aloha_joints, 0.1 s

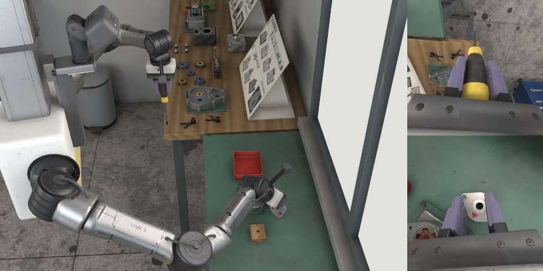R joints 61 25 -72 77 48 -48 -157, 692 -88 53, 59 34 -73, 51 -86 0, 30. L joints 91 66 -73 127 101 -104 136, 391 301 290, 0 -1 -100, -96 27 0, 29. Torso joints 358. Base. Camera 249 -1225 1280, 14 77 -62, 98 -21 -4
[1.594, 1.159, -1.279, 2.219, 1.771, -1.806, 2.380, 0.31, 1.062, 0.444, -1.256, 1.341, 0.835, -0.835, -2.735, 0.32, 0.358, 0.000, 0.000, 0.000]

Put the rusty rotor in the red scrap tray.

[1.590, 1.161, -1.281, 2.221, 1.767, -1.804, 2.379, 0.00, 1.057, 0.491, -1.216, 1.529, 0.781, -0.931, -2.657, 0.32, 0.360, 0.000, 0.000, 0.000]
